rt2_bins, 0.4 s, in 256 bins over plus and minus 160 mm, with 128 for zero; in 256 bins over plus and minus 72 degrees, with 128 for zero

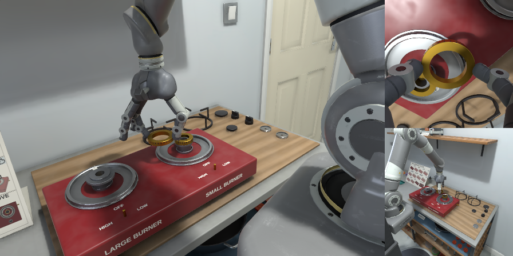R 552 -59 982, 1 0 -100, 88 47 0, 65, tips 0 -46 176, 30 96 176, 0 42 178, -30 94 176. Base. Camera 46 322 1289, 64 -64 -43, -73 -68 -6

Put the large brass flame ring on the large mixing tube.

0 139 199 128 128 128 128 171 128 128 128 128 128 128 128 128 128 128 128 128 128 128 128
